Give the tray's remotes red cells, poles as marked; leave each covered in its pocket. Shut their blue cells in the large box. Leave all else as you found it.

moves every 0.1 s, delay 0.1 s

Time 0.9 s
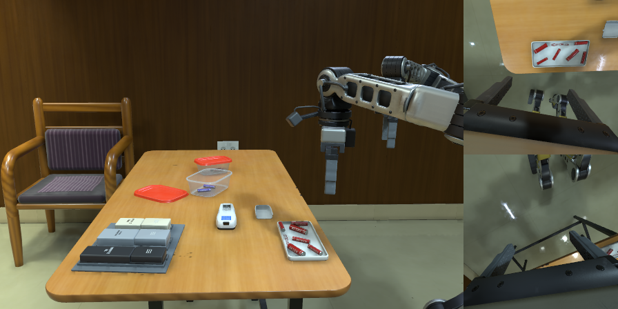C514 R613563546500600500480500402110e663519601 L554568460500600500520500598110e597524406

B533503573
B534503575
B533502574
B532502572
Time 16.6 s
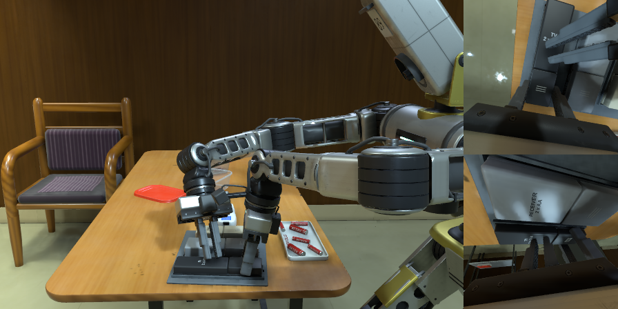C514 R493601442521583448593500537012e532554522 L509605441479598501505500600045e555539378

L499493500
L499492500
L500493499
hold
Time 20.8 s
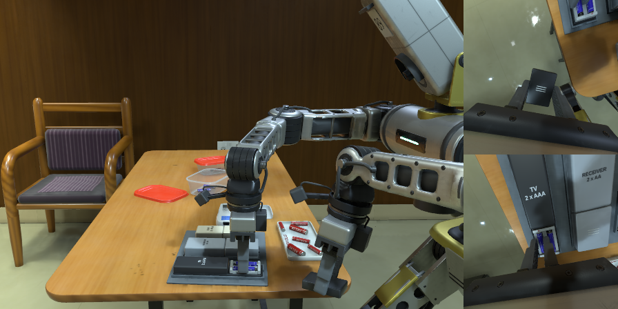C514 R508605438500600500505500600012e534543505 L542596409479598501551509586045e590536346

hold
R500504500500500500497
hold
R500504500500500500497
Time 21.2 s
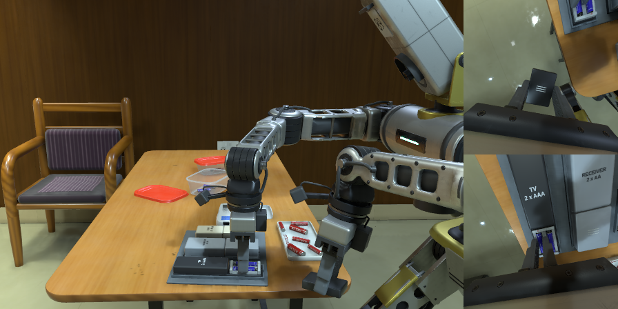C514 R508605438500600500505500600010e534543505 L542596409479598501551509586045e590536346

hold
R500504500500500500497
hold
hold
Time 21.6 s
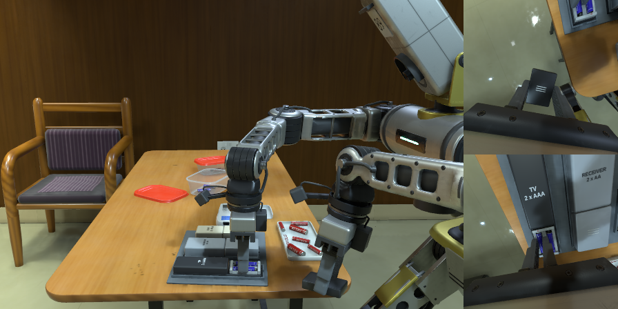C514 R508605438500600500505500600010e534543505 L542596409479598501551510586045e590536346

hold
hold
hold
R501503500500500503500
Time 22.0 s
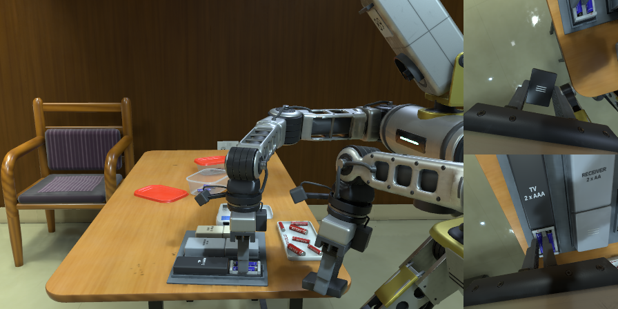C514 R508605438500600500505500600010e534543505 L542596409479598501551510586045e590536346

R502501500500500507500
R503500500500499511500
R503499500501499514500
R503498500501500516500
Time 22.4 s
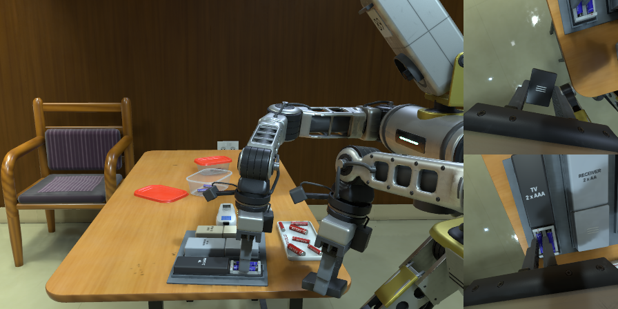C514 R508604438487599500504501600010e533541507 L542596409479598501551509586045e590536346

R502498501501501515500
R500498501501500511500
R498497500501500507500
R497494500501500502500
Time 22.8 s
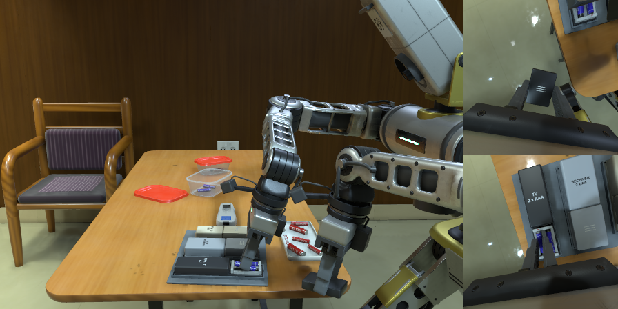C514 R508603438468595501505500600010e534536508 L542596409479598501551509586045e590536346

R496490500500500499500
R496487503500499498500
R497485508501498497500
R497487519502495497500
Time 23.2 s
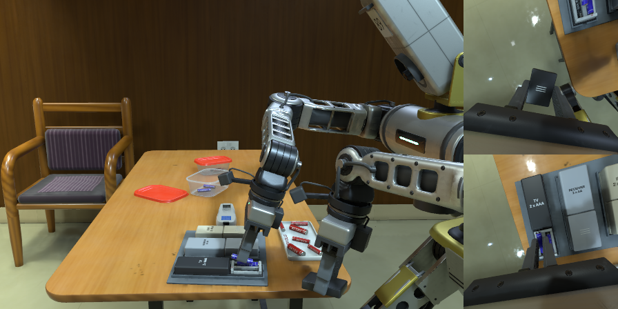C514 R507598439469595502504500600010e534534509 L542596409479598501551509586045e590536346

R496490532502491497500
R495492543503489497500
R495492547504487497500e501489545
R496492548504487496500e504490546
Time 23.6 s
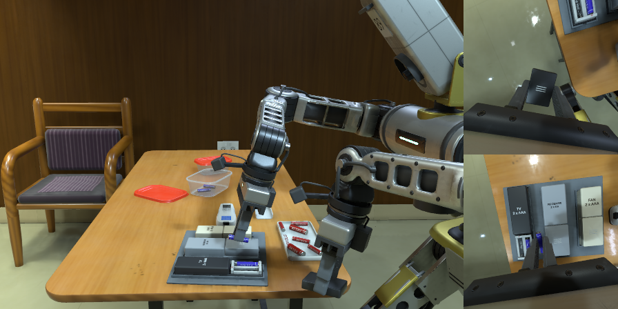C514 R505594454473596501490496599010e533531522 L542596409479598502551509586045e590536346

R495492549503487496500
R495493549503487496500
R495494548503487496500
R495494548503486497500 L500500500
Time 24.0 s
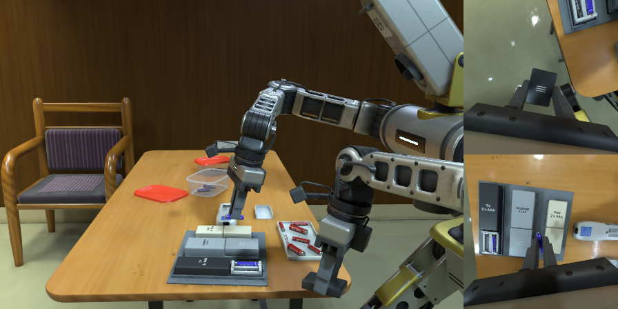C514 R503590476478598501469493595010e535529542 L542596409479598502551509586045e590536346

R495495549503486497500
R495496549503487496500
R495496548503487496500
R495497549503486497500
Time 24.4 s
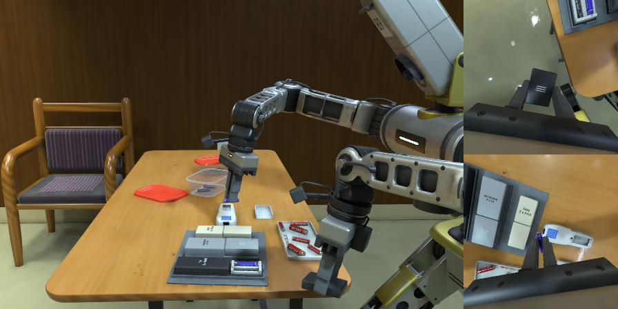C514 R500588498483598500450491586010e542530560 L542596409479598502551509586045e590536346

R495498549503486497500
R495499549502486496500e520503526
R495500549502486496500e520501523
R495501549502486497500
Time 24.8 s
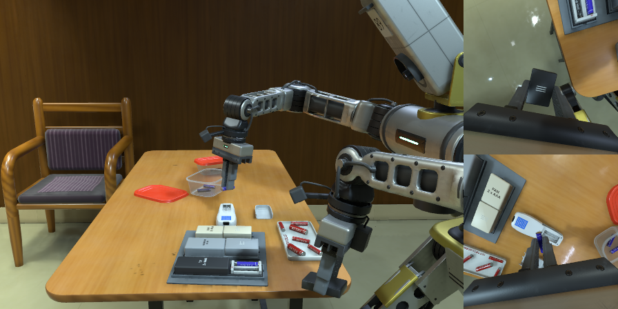C514 R498587522488599500430492571010e553532575 L542596409479598502551509586045e590536346

R495502549502486497500
R495503549501486497500
R495503549501486496500
R495503549501486496500
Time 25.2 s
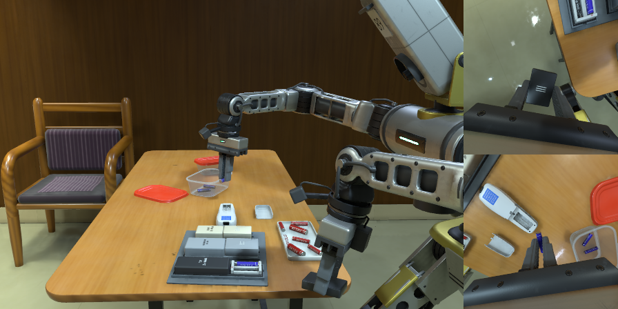C514 R496588541493600500418494557010e559534581 L542596409479598502551509586045e590536346

R495504548501486497500
R496504548501486497500
R496504547501486497500
R496504538500489498500
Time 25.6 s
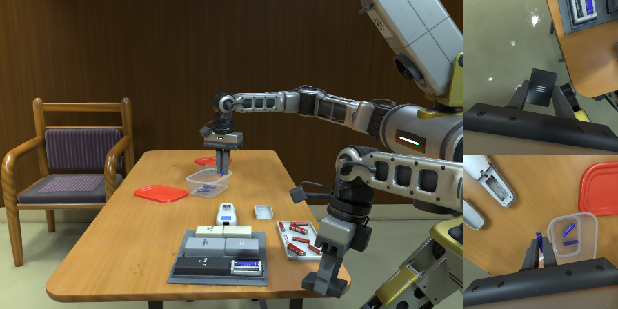C514 R494590563498600500408498538010e563537585 L542596409479598501551509586045e590536346

R497503527500492499500
R498501514
R499500505
hold
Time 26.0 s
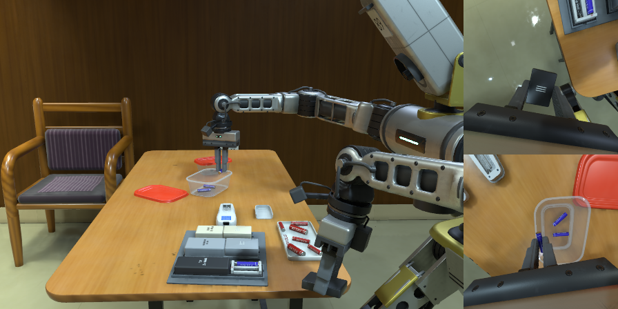C514 R493591573500600500404500529010e564538586 L542596409479598501551509586045e590536346

hold
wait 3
R499502514500499500500
R497505527e500499500
R497508528
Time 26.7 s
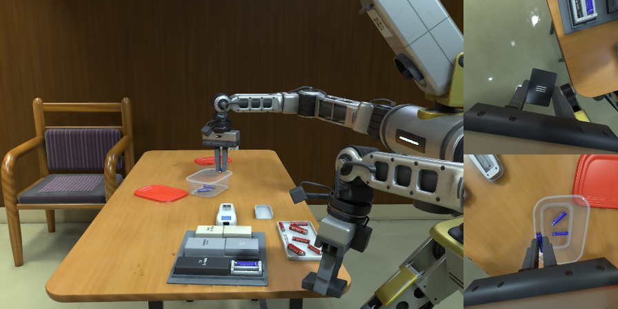C514 R492591575500600500404500528010e564538586 L542596409479598502551509586045e590536346

R498510521
R500521512
R500530504
R500528500
